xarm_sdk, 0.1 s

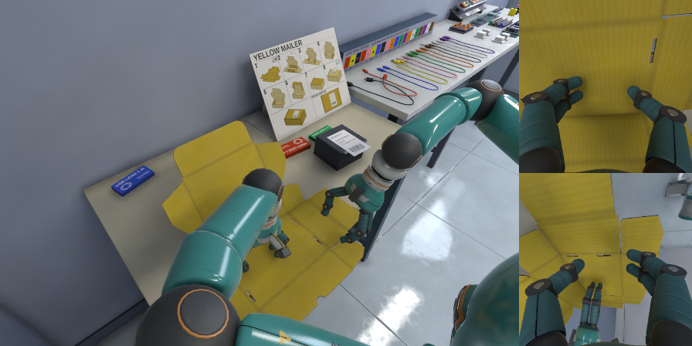R 446 37 862, 19 33 -93, -98 5 -18, 60, tips 0 -39 145, 12 38 147, -12 38 147. L 497 229 827, 2 0 -100, 4 100 0, 65, tips 0 41 145, 12 -40 146, -12 -41 146. Base. Camera 201 453 1444, 58 -44 -68, -60 -80 0
right.set_servo_cartesian([445.6, 37.5, 861.5, -168.7, 19.3, -89.0])
right.set_gripper_position(407)
right.move_thumb(0.0, -39.4, 145.2)
right.move_index(11.5, 37.8, 146.5)
right.move_middle(-11.5, 38.4, 146.7)
left.set_servo_cartesian([497.3, 228.9, 827.0, 179.9, 0.9, 177.5])
left.set_gripper_position(437)
left.move_thumb(0.0, 41.1, 145.4)
left.move_index(11.5, -40.4, 146.5)
left.move_middle(-11.5, -41.1, 146.4)
base.move(0.0, 0.0, 0.0)

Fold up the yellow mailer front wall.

right.set_servo_cartesian([404.1, 75.3, 855.7, -160.2, 13.6, -85.1])
right.set_gripper_position(412)
right.move_thumb(0.0, -39.5, 145.2)
right.move_index(11.5, 38.2, 146.6)
right.move_middle(-11.5, 38.7, 146.4)
left.set_servo_cartesian([497.9, 231.9, 812.0, 179.4, 0.1, 178.1])
left.set_gripper_position(439)
left.move_index(11.5, -41.1, 146.5)
left.move_middle(-11.5, -40.8, 146.3)
base.move(0.0, -0.1, 0.0)
